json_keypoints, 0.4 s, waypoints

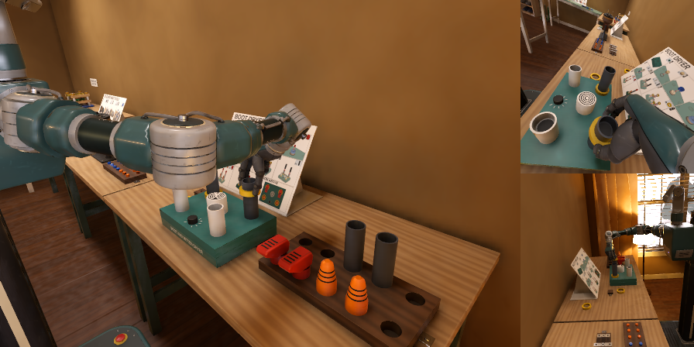R 475 -288 153, -28 7 -96, 25 97 0, 51, tips 15 12 125, 24 78 125, 6 78 125, -10 43 56, -22 41 51. Base. Camera 1 -892 498, 60 71 -37, 75 -66 -5
{"arm": {"points": [508.5, -296.8, 267.7, 466.2, -322.4, 152.7, 484.0, -253.5, 152.8], "thumb": [15.2, 11.9, 124.6], "index": [23.9, 77.6, 125.5], "middle": [6.3, 78.4, 125.2], "ring": [-9.9, 43.0, 55.7], "little": [-21.7, 41.3, 51.0]}, "base": [0.0, 0.0, 0.000]}

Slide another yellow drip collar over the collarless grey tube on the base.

{"arm": {"points": [516.9, -298.7, 219.4, 468.9, -314.7, 107.0, 482.9, -260.3, 107.4], "thumb": [16.2, 29.9, 122.4], "index": [22.8, 68.5, 124.3], "middle": [6.2, 69.1, 123.2], "ring": [-10.1, 43.3, 55.5], "little": [-21.0, 40.4, 51.8]}, "base": [0.1, 0.1, 0.000]}
